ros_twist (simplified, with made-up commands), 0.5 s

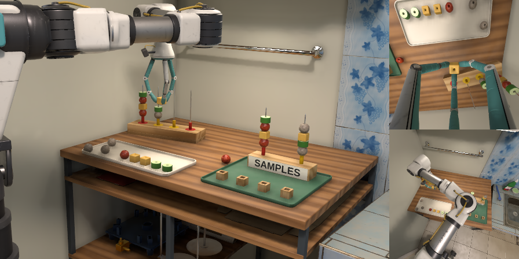R 365 -681 175, 0 1 -100, 96 -29 0, 25, tips 0 -19 199, 17 10 199, -15 9 199. Base. Camera -1031 156 501, 79 -56 -26, -57 -82 2

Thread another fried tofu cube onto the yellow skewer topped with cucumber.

twist: {linear: {x: 0.203, y: -0.102, z: 0.069}, angular: {x: 0.01, y: 0.00, z: 0.44}}
gripper: {position: 0.010}
thumb: {thumb_x: 0.000, thumb_y: 0.006, thumb_z: -0.002}
index: {index_x: -0.006, index_y: -0.004, index_z: -0.002}
middle: {middle_x: 0.007, middle_y: -0.005, middle_z: -0.002}
cmd_vel: {linear: {x: 0.000, y: 0.000}, angular: {z: 0.000}}
